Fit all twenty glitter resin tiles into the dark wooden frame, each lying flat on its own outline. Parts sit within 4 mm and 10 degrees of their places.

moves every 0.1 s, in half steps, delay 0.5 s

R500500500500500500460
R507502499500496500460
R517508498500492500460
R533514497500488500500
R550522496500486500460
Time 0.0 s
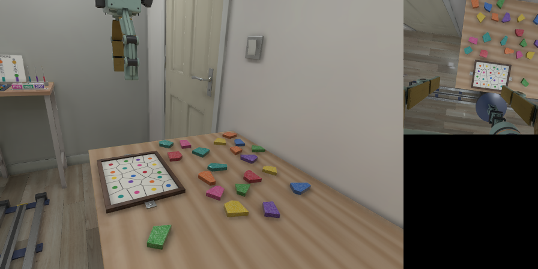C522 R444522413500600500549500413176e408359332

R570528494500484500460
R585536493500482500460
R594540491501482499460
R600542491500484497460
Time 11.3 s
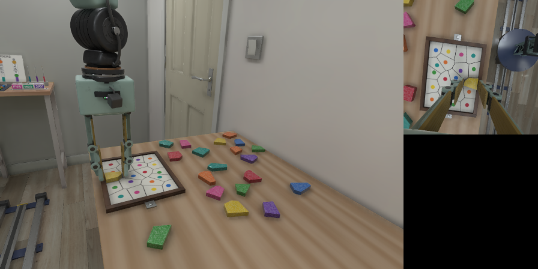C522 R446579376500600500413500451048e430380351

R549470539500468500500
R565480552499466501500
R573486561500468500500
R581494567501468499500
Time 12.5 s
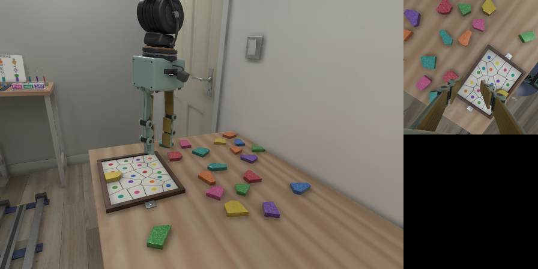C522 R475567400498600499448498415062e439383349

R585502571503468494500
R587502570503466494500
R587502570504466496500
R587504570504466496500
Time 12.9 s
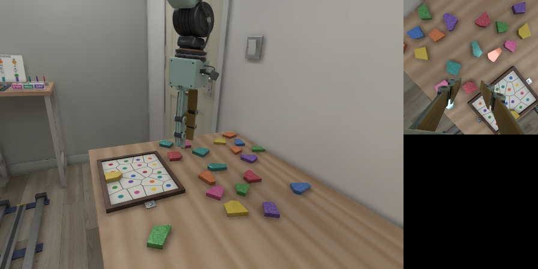C522 R493567414498600499471498404062e448393354

R586504568504468496500
R583510568504468496500
R580516565504466496500
R569524556504466496500
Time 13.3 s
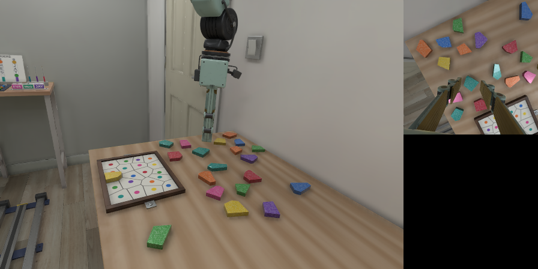C522 R512567429498600498497498400062e457407360

R557528545504468496500
R541530533504472496500
R526530523504478496500
R511520512504488496500
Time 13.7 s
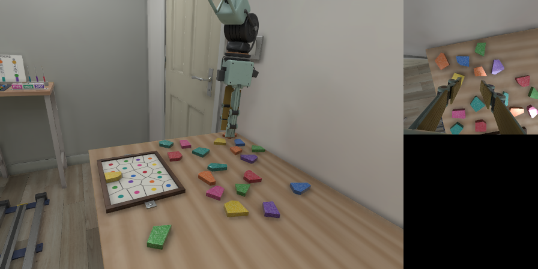C522 R531567444498600498522499402062e466425366

R503512506
hold
hold
hold
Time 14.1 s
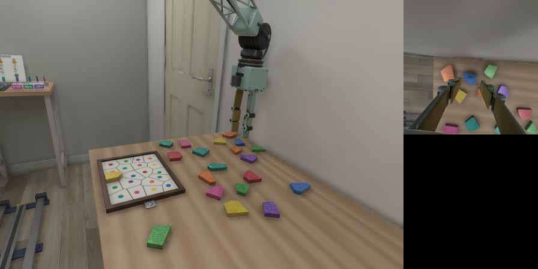C522 R543572454498600498545499411062e473445371

hold
R500510500
R499520499
R500524500
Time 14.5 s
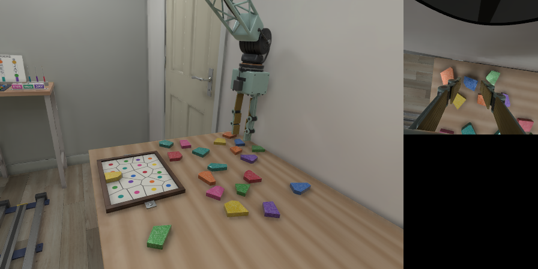C522 R545575455500600500550500413062e473447372

R500520500
R500514500
R500510500
hold
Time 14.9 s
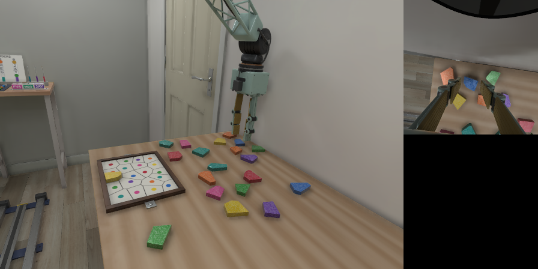C522 R545576455500600500550500413062e473447372

hold
R500500500500500500485
hold
hold
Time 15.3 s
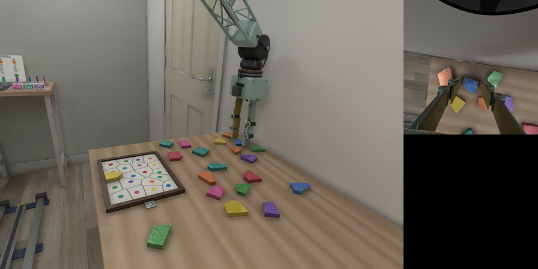C522 R545581455500600500550500413062e474449373

hold
hold
hold
R500498500
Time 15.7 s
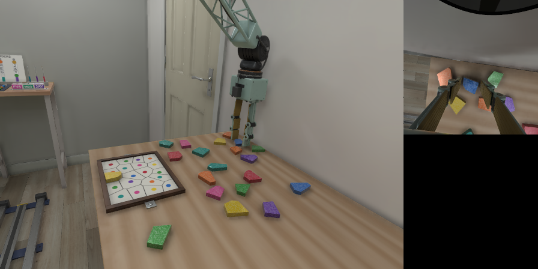C522 R545581455500600500550500413060e474450373

R500490500
R499478499
R493462490
R487454479500498500500
R475452463499496501500
R464460451499494501500
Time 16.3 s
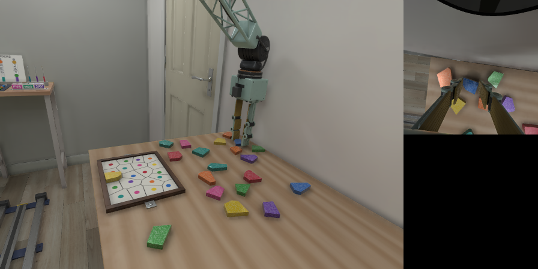C522 R545581455500600500550500413049e474449373

R452470435499494501500
R445480423499494501500
R439490415
R437496412497496503500
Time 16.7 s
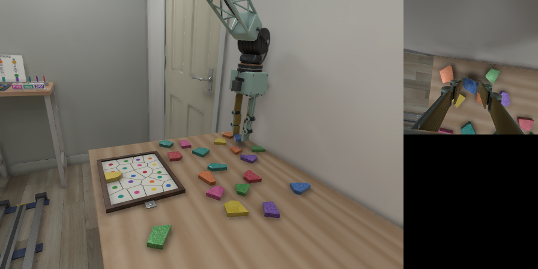C522 R543573452500600501551500414049e471437369

R437498412497494503500
R438498410496494504500
R438500410496494504500
R438500410496494504500
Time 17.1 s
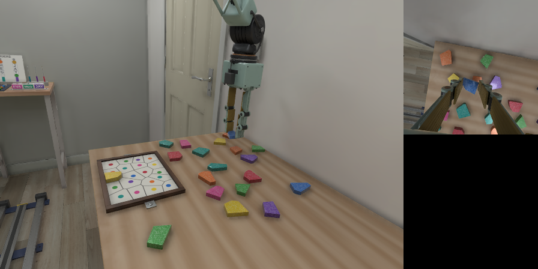C522 R532567437501600502554501416049e465416360

R435500410
R437500412496496504500
R438500410494494503500
R439500412494494503500
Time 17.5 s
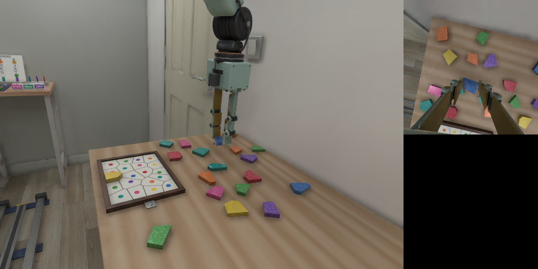C522 R520567420501600502557501418049e460403354

R439504415496494504500
R442512420496494504500
R450518429497496503500
R459522443497496503500
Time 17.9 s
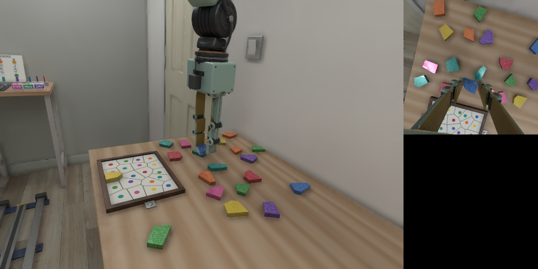C522 R504567399501600502560501420049e453388343

R472524460496496504500
R483524475496496504500
R492518488
R499508496
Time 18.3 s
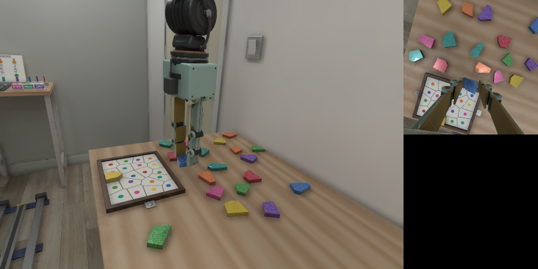C522 R493568382501600502564500423049e450382338

R500504500
hold
hold
hold
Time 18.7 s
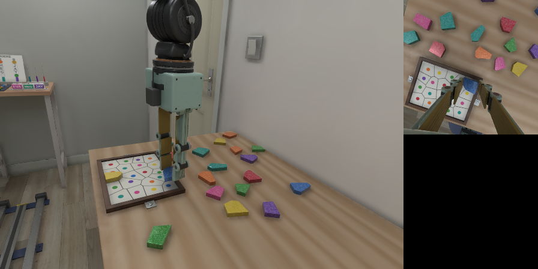C522 R485573373500600501566500425049e451382337

R501506501
R501514501
R503520500
R504520499
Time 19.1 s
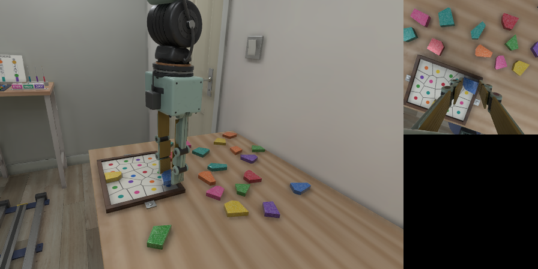C522 R485574372500600500566500425049e452382337

R503514500
R500510500501500499505
hold
hold
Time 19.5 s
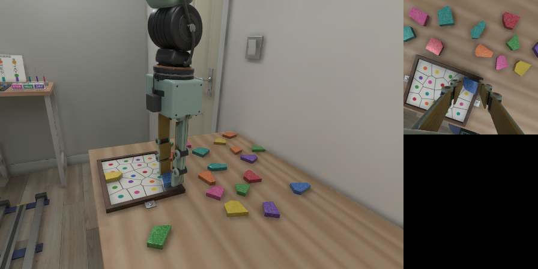C522 R486576373499600500566500425049e452383338

R500500500
hold
R500492500
R503480500
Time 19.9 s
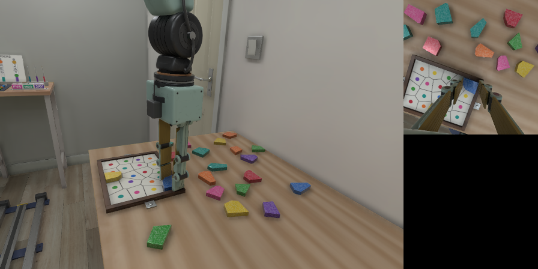C522 R486579372500600500566500425052e454386339

R511470501
R524466503
R544466504
R562472506499502501500
R580482508
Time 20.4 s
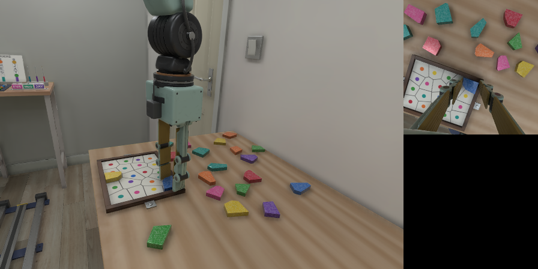C522 R486578372500600500566500425054e453384338

R594490509
R603496510500502497500
R609498510
R609500510
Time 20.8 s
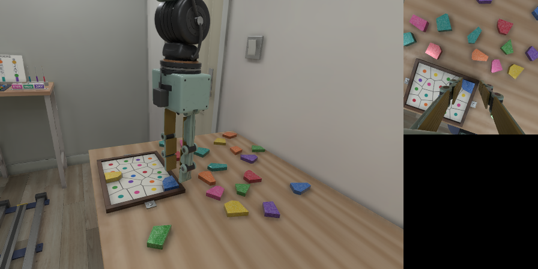C522 R491571373500600500566500425054e453382335

R610502511
R610502511500502497500
R610502511
R609502510
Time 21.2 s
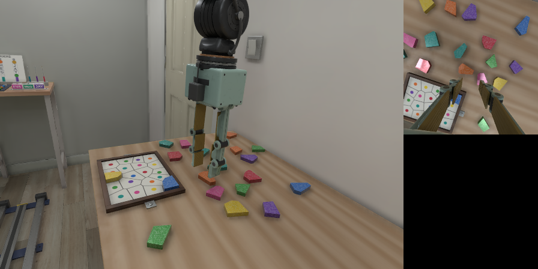C522 R511568375499600500565501424054e462386332

R607502511
R606506513503502494500
R599512511
R586518509
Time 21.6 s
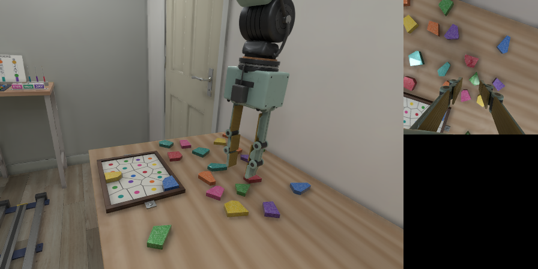C522 R535568377498600499564501423054e474395331

R572522508500502494500
R551526506
R532524503
R514516501
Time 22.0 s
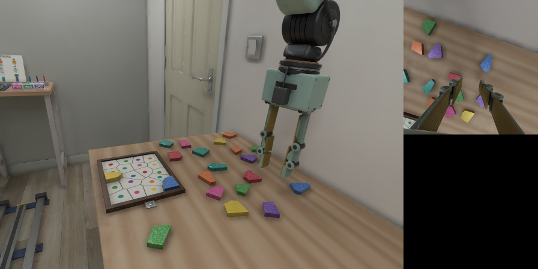C522 R558569379498600499564501423054e485408330

R504508502
hold
hold
hold
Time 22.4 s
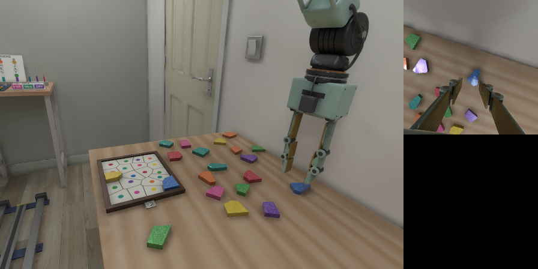C522 R574573381498600499563501422054e493420331

R499510501
R499522501
R500526500
R500522500
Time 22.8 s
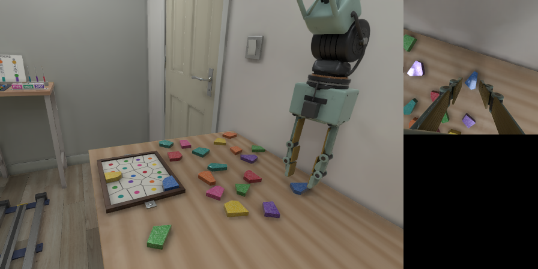C522 R576575381500600500563500422054e494421331

R500516500
R500512500
hold
hold
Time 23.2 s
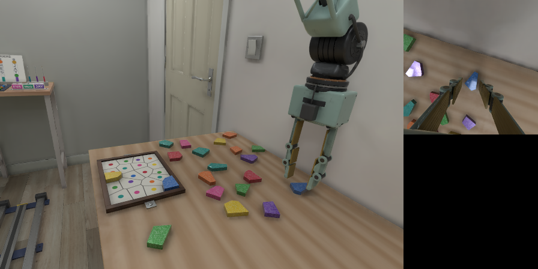C522 R575577381500600500563500422054e495422331

hold
R500500500500500500484
hold
hold
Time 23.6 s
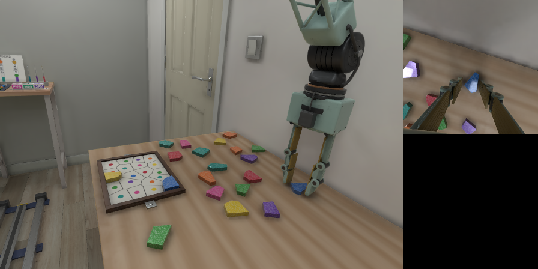C522 R575581381500600500563500422054e496425332

hold
hold
hold
R500494500
R500484500
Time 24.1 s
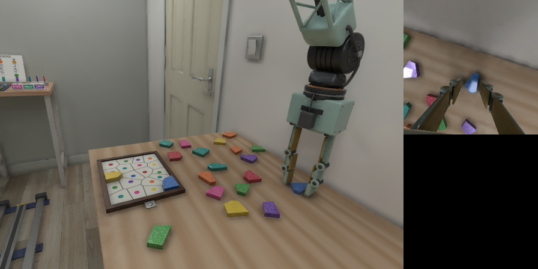C522 R575581381500600500563500422049e496425332

R494470500500502500500
R484456501500508500500
R469450501500512500500
R450452502500514500500
R431464501500516503500
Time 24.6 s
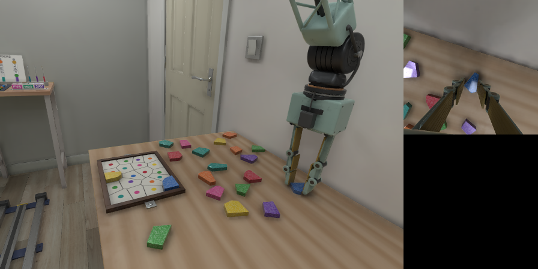C522 R575581381500600500563500422041e496425332

R415474501500516503500
R408484502499516501500
R401492500499518501500
R397498502498518504500
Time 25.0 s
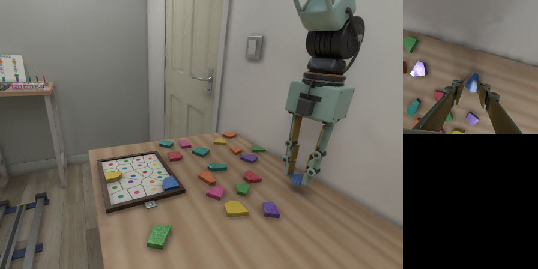C522 R572572381501600500559500419041e492417330

R397500502498516504500
R397500502498516504500
R397500502498516504500
R398500500498516504500
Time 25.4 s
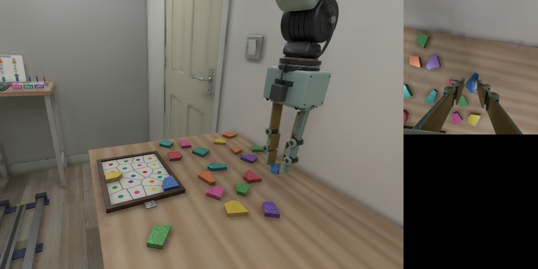C522 R552566381502600501547500412041e478400331

R398500500498516504500
R397500502498516504500
R397500502498518504500
R398500500498518504500
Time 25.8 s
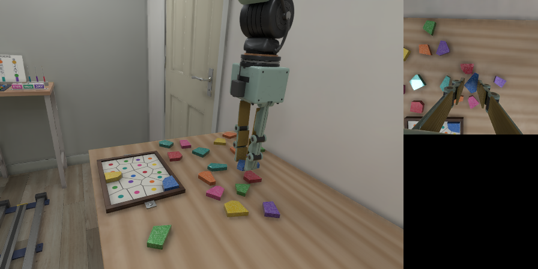C522 R532566382502600501536500407041e470393332

R398500500501516504500
R397500502501516504500
R397500502498516504500
R399504502498516504500
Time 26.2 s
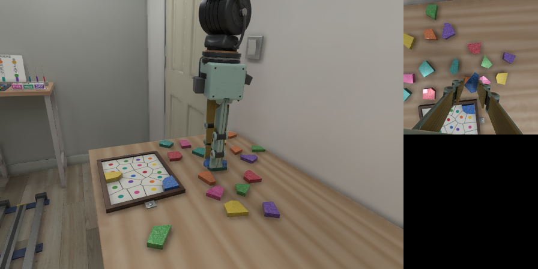C522 R507566382502600500523500403041e455384336

R402510502498516504500
R412516501500516506500
R426522502501516504500
R445526501500516503500
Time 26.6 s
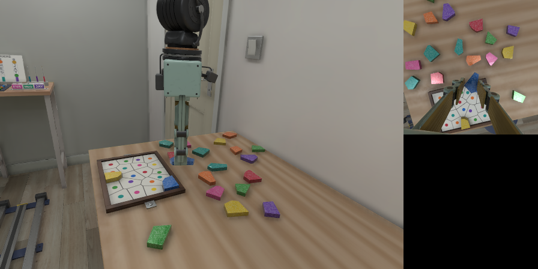C522 R485566382502600501510501400041e444378339

R462528502498514504500
R479522500498508504500
R492514500500504503500
R497506500
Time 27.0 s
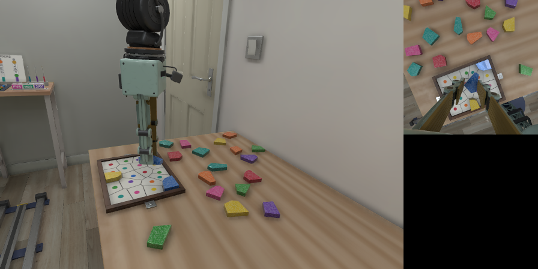C522 R465569382501600500498500400041e435376343

hold
hold
hold
R500508500
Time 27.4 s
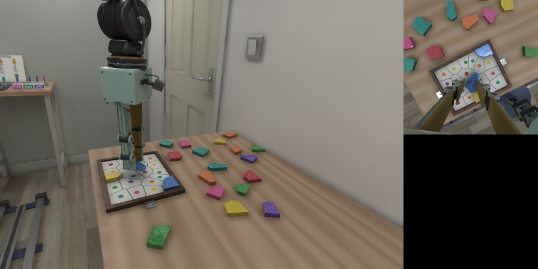C522 R458573382501600500489500401041e433379347

R500514500
R500520500
R500518500
R500516500
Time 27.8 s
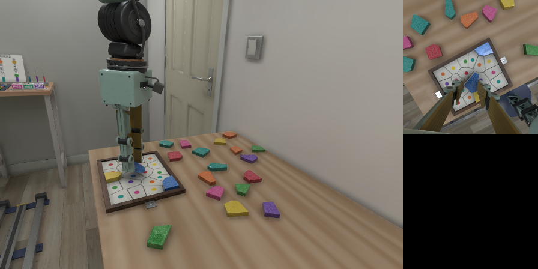C522 R457574382500600500488500401041e434379348

R499512499500500500505
hold
hold
hold
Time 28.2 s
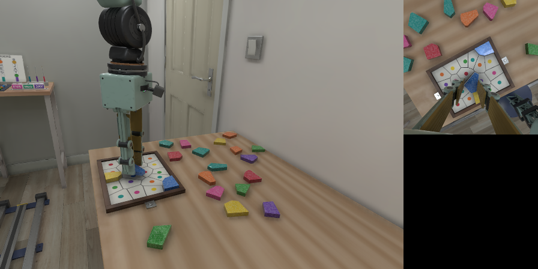C522 R457577382500600500489500401041e435381349

R501498501
R500490500
R500480500
R510472499500498500500
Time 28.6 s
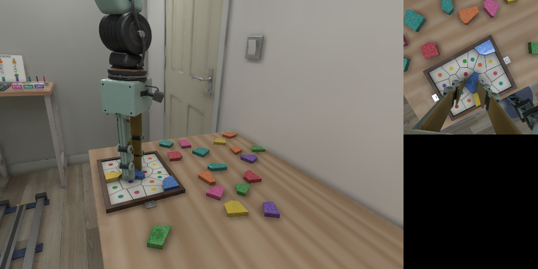C522 R457580382500600500489500401046e436383351

R524468497500496500508
R544468495500496500500
R561472493500496500500
R581482489500496500500
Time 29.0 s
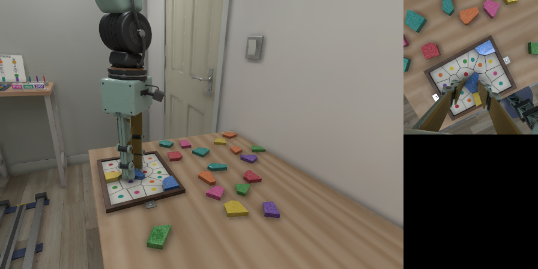C522 R457579382500600500489500401046e436382350

R594488488500496500500
R603494488500496500500
R607500487499496499500
R608502486500496497500
